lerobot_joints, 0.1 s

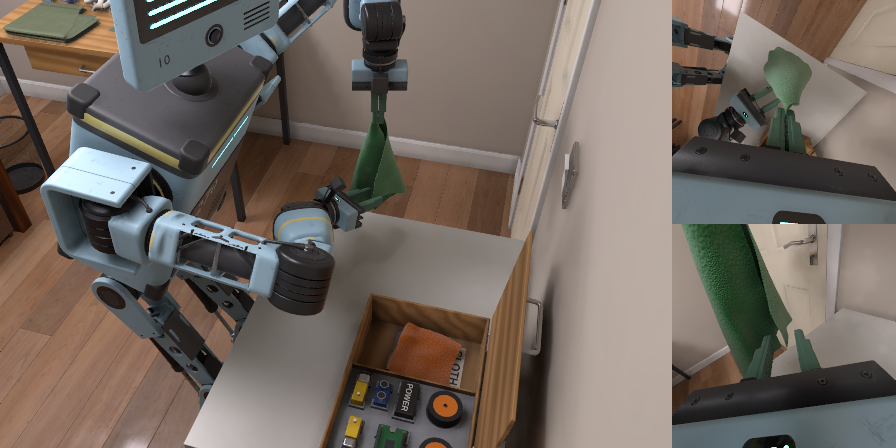R joints 108 6 -120 118 161 59 -70, 397 165 168, 55 80 -23, 83 -56 0, 30. L joints 155 49 -108 118 121 -88 170, 397 209 356, 1 -5 -100, 96 27 0, 2. Torso joints 438. Base. Camera 642 -878 1096, -22 69 -69, 96 29 -2
{"right_j1.pos": 107.9, "right_j2.pos": 5.9, "right_j3.pos": -119.9, "right_j4.pos": 117.7, "right_j5.pos": 161.2, "right_j6.pos": 59.1, "right_j7.pos": -69.9, "right_grip.pos": 27, "left_j1.pos": 154.7, "left_j2.pos": 49.3, "left_j3.pos": -108.2, "left_j4.pos": 118.0, "left_j5.pos": 120.5, "left_j6.pos": -87.7, "left_j7.pos": 170.0, "left_grip.pos": 2, "t1.pos": 438.2, "forward.pos": 0.0, "left.pos": 0.0, "turn_left.pos": 0.0}

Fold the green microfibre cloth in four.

{"right_j1.pos": 108.6, "right_j2.pos": 4.8, "right_j3.pos": -120.1, "right_j4.pos": 116.4, "right_j5.pos": 161.6, "right_j6.pos": 58.8, "right_j7.pos": -69.0, "right_grip.pos": 27, "left_j1.pos": 154.9, "left_j2.pos": 49.3, "left_j3.pos": -108.0, "left_j4.pos": 117.9, "left_j5.pos": 120.7, "left_j6.pos": -87.8, "left_j7.pos": 170.0, "left_grip.pos": 0, "t1.pos": 437.0, "forward.pos": 0.0, "left.pos": 0.1, "turn_left.pos": 0.0}
